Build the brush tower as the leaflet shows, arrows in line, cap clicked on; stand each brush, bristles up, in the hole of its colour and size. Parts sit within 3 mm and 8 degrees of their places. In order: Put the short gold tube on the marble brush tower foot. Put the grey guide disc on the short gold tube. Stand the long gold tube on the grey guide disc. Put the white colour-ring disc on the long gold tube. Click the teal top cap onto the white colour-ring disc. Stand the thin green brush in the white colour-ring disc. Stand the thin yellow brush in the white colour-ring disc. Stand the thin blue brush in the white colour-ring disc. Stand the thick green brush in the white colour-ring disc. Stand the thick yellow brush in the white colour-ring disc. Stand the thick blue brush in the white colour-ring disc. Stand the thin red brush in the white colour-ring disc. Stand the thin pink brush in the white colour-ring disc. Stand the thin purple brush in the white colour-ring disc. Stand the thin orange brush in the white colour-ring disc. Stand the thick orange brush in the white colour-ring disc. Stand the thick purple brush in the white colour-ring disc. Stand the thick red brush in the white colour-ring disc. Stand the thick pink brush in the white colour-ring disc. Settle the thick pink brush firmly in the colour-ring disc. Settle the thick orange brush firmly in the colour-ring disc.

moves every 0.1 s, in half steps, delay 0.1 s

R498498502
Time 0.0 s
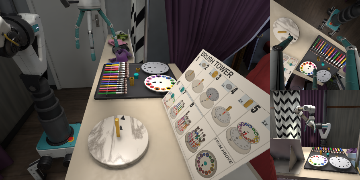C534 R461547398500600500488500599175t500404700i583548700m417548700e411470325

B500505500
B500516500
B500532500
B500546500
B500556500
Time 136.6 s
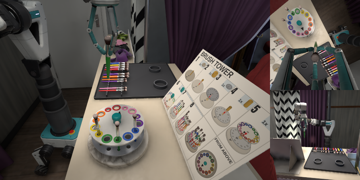C534 R478541374497600501445498584013t500489698i513508699m490506699e410495327

R504474332500492492500
R504484331500492492500
R502492333500492492500
R503496341500494492500t500511497i483491494m515492494
R501498358500494494500t500510497i484492494m514493494
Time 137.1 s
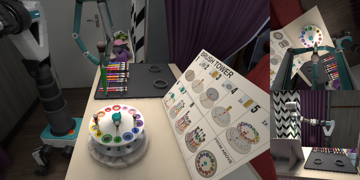C534 R480537341502600503440499580013t500489698i513508699m490506699e399498320

R501496387500496494500t500511496i482490493m517492493
R500496419t500513495i480489491m519490492
R500496454499498496500t500509497i486492494m513493495
hold
R498496494
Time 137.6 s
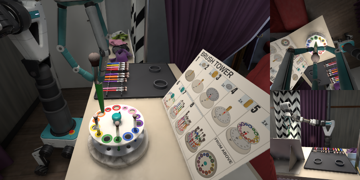C534 R480537322505600504439500579013t500489698i513508699m490506699e395500318

Rt500508497
hold
hold
R499522502e493506496
R498550501
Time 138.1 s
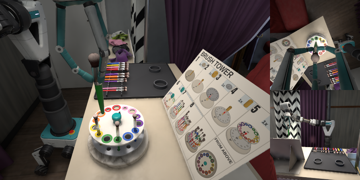C534 R480537321506600503438501579013t500489698i513508699m490506699e394500318

R498588501502500501500
R498614501
R499620502
R499616502m514494495
R497602503
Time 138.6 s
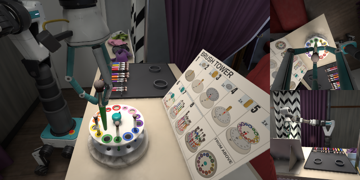C534 R481555321505600504438500579013t500489698i513508699m490506699e391506316

R495592504
R497580503
R497572503
R497564503
R497556503
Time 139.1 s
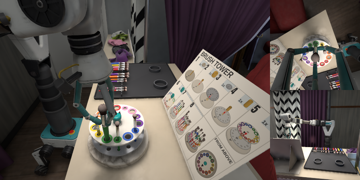C534 R481572321505600504438500579013t500489698i513508699m490506699e389512314

R497550503
R499542502
R501530502e504504499
R500516500502500501500e506500500
R500504500e506496500
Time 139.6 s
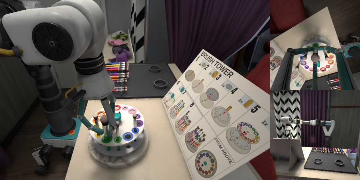C534 R481581321505600504438500579013t500489698i513508699m490506699e388514313

R498504501501500502500t500510497i483491494m516493494
Rt500512496i481490493m518492493
Rt500513496i479489492m520490492
hold
hold
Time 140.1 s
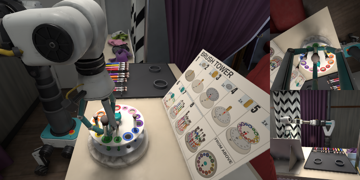C534 R481581321504600505438499579012t500490698i513508699m490506699e388514314

R499504502t500506498i489494496m510495496
Rt500499500i500499500m500500501
Ri501500500m499500500
Rt500499500i501501500m499501500
R499496502t500498500i501501500m499501499
R497490503t500497500i502501500m498501500
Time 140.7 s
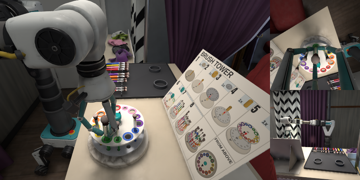C534 R481582321504600505438499579017t500488698i515509699m488507699e388514314

R499472502t500490501i508504500m492505500
R499446502t500485501i512507500m487508500
R499410502t500482501i515508500m484509500
R496382509t500482500i515508500m485509500
R496382538t500488500i509505500
